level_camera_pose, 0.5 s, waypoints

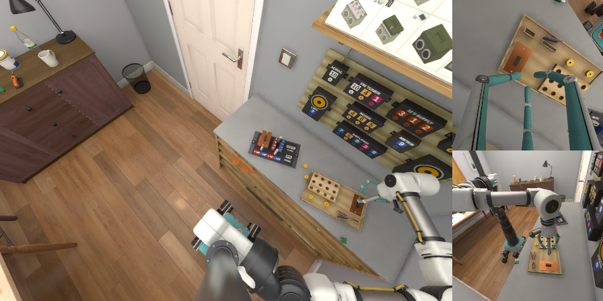R 688 932 152, 0 100 0, -87 -1 49, 33, tips 0 -22 200, 20 11 200, -20 11 199. Base. Camera 1046, -1 91 40, 100 1 0
R672733288500600500413499549033t500500500i500500500m500500500 B500500500

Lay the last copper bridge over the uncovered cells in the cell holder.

R680747282500600500414500551033
